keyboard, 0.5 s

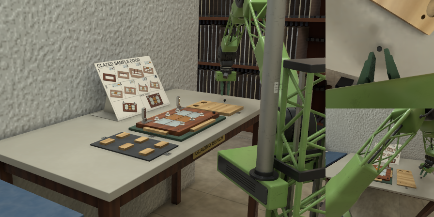R 359 469 2131, 0 100 0, -100 0 -9, 24. Base. Camera 497, 0 25 97, 100 0 0

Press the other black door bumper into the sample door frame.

> f28
